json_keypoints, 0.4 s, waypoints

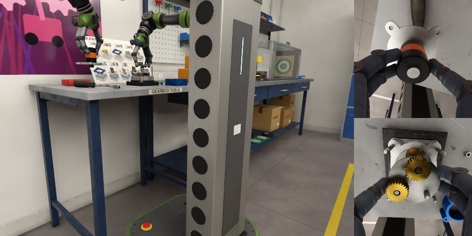R 422 -72 959, 1 0 -100, 17 -98 1, 60, tips 0 -38 145, 12 39 147, -12 39 147. L 376 225 1002, 0 0 -100, 28 -96 0, 33, tips 0 27 145, 12 -23 145, -12 -24 145. Base. Camera -528 671 918, 67 -72 -20, -73 -68 1
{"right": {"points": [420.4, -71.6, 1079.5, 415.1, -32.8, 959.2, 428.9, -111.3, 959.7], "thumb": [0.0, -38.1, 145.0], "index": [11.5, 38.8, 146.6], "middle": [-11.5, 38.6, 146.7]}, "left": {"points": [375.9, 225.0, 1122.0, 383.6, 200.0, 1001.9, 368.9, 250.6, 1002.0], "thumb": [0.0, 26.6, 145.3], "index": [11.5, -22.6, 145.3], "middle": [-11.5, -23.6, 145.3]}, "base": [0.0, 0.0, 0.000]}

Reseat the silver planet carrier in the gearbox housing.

{"right": {"points": [418.3, -71.4, 1068.0, 416.1, -40.0, 947.7, 427.4, -104.3, 948.4], "thumb": [0.0, -21.2, 142.0], "index": [11.5, 24.3, 144.3], "middle": [-11.5, 25.0, 144.5]}, "left": {"points": [375.8, 224.9, 1123.4, 381.5, 207.0, 1003.4, 370.9, 243.5, 1003.5], "thumb": [0.0, -1.3, 134.3], "index": [11.5, -0.1, 136.2], "middle": [-11.5, -0.5, 136.3]}, "base": [0.0, 0.1, 0.000]}
